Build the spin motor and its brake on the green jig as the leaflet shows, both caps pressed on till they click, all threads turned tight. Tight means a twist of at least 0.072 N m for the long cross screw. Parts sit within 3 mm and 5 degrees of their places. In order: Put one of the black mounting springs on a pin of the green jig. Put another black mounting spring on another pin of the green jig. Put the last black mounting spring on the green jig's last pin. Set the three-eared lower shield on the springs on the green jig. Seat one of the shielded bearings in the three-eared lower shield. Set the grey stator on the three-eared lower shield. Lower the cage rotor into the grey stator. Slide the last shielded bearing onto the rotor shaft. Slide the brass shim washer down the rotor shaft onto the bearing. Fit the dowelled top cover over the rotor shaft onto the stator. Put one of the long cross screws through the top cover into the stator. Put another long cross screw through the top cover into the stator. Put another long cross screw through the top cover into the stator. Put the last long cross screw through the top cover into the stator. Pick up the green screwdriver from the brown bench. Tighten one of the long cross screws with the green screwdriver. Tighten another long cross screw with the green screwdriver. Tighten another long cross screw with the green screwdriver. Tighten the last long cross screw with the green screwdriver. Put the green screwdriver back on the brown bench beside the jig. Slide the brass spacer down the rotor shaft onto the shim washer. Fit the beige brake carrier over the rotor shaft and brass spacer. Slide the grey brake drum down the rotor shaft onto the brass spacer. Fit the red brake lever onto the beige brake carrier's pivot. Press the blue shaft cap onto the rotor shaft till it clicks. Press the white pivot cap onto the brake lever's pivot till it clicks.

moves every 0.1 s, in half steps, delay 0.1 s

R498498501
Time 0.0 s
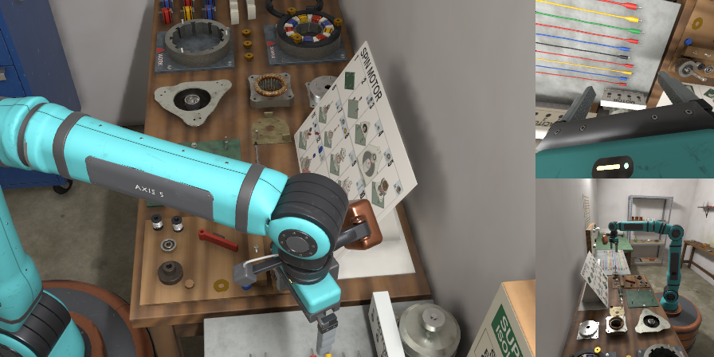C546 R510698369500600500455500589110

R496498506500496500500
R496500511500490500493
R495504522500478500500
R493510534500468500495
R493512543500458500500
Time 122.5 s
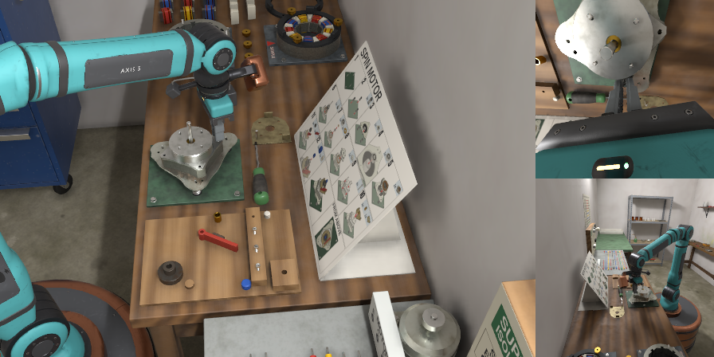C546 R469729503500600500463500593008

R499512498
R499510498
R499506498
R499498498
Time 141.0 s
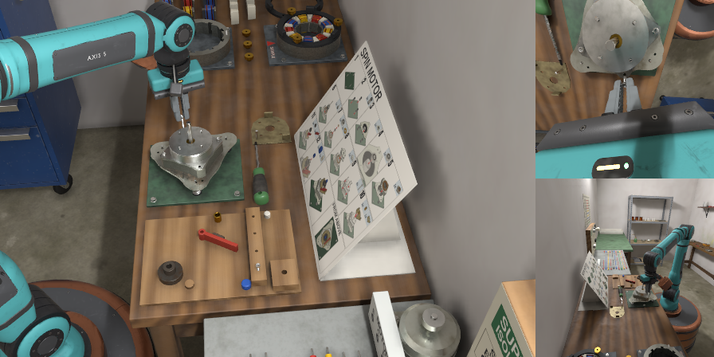C546 R449722512500600500407500463008

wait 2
R497500499
R499506498
R498510496
R498512496
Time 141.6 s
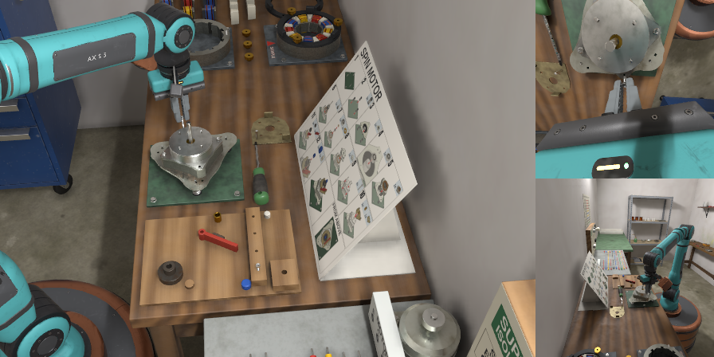C546 R449723512500600500407500463008

R498512496
R499512498
R500512500
R500512500
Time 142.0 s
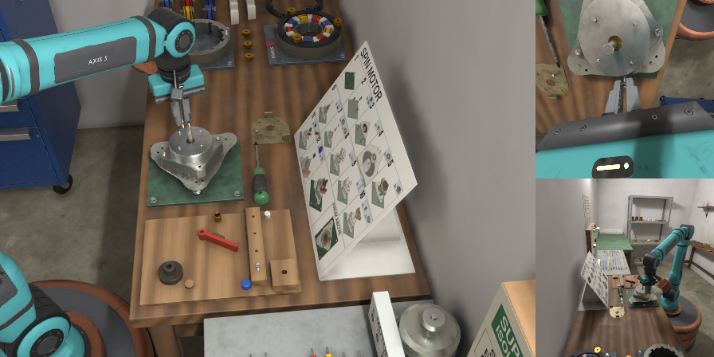C546 R449725512500600500407500463008

R499512498
R499512498
R497512499
R497512499
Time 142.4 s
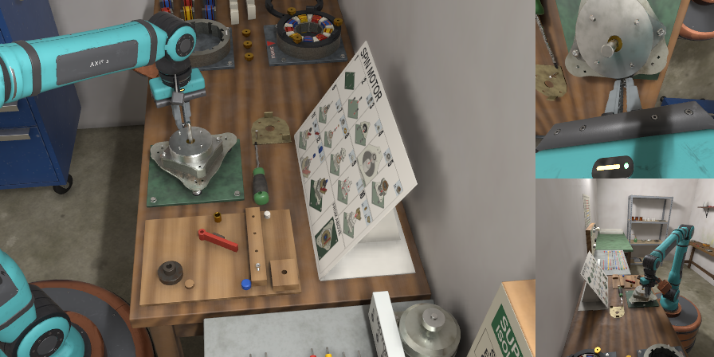C546 R449728512500600500407500463008

R497512499
R499512498
R499510498
R499508498
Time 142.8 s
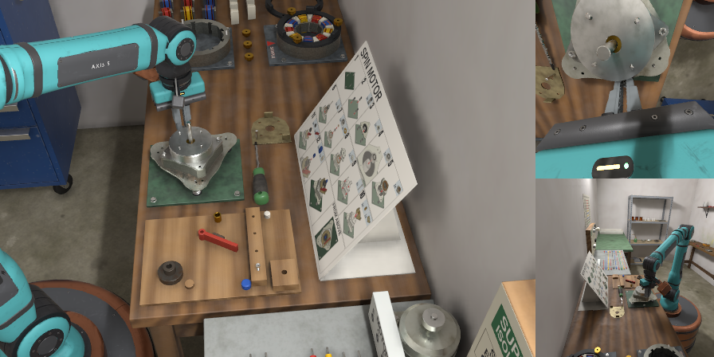C546 R449730512500600500407500463008

hold
R499498498
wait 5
R499498498500500500510
hold
hold
hold
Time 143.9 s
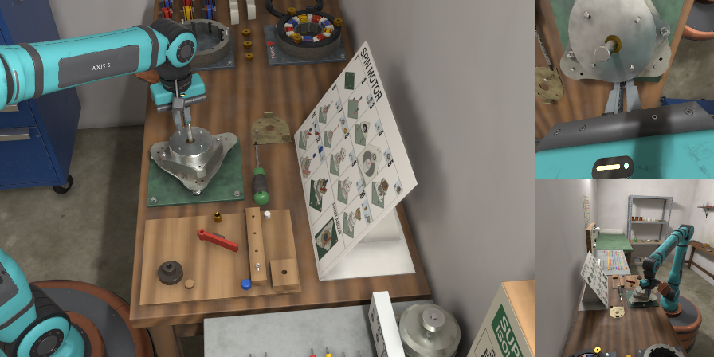C546 R449731512500600500407500463008

hold
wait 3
R499480498
R499458498
R499424498
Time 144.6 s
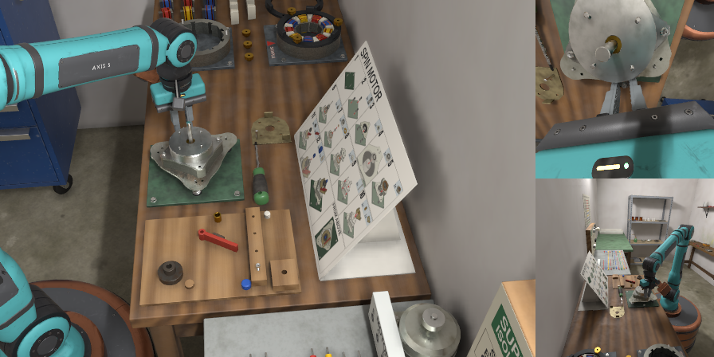C546 R449731512500600500407500463018

R499398494
R508388474
R519396450
R534430419
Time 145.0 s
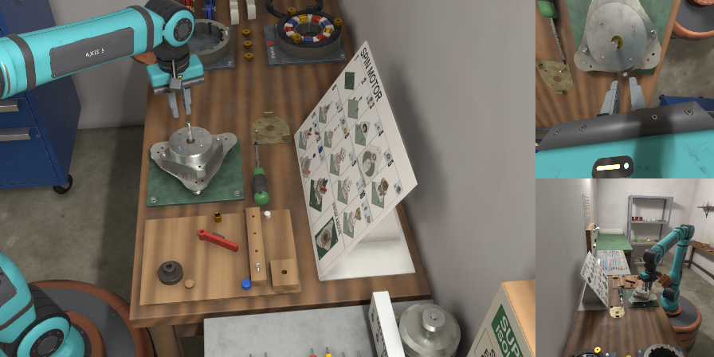C546 R449716511500600500407500463018

R546464396
R553492382
R555504377
R555510377
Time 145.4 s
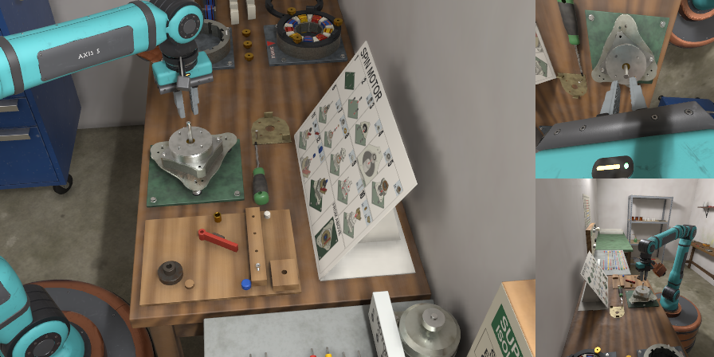C546 R457707496499600500407500463018

R555512377
R555512377
R554512375499500498503
R554512375
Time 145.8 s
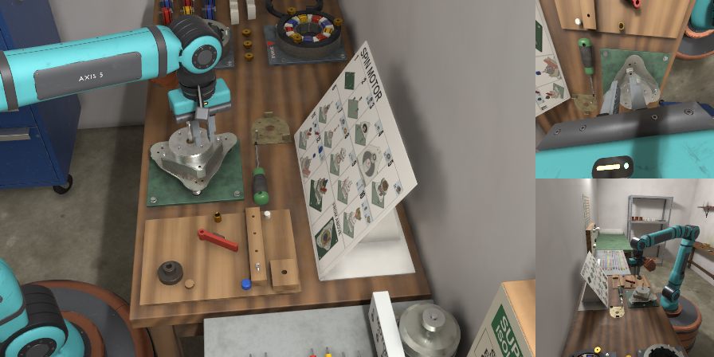C546 R466709475499600501407499463018

R554512375
R556512374
R557514376
R554514375
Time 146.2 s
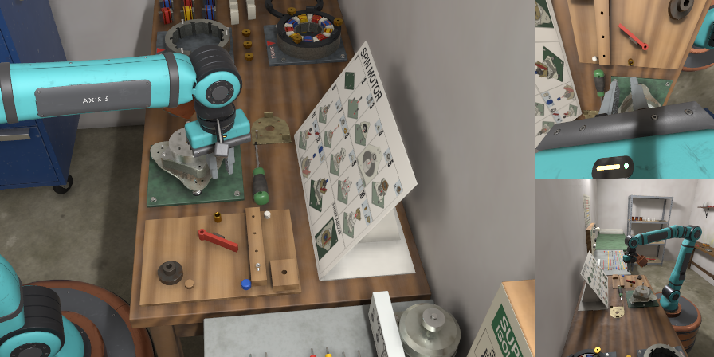C546 R476711455499600501407500463021

R555514377
R553522378
R550536386
R538564409
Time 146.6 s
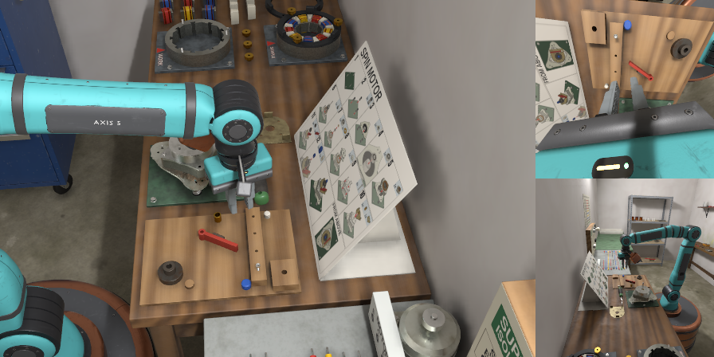C546 R486714434499600501407500463021

R526588436
R515590465
R506572484
R500546496
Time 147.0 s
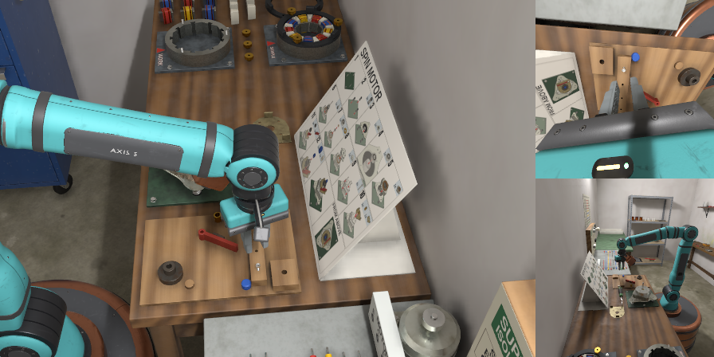C546 R492726422499600501407500463021

R497524499
hold
hold
hold
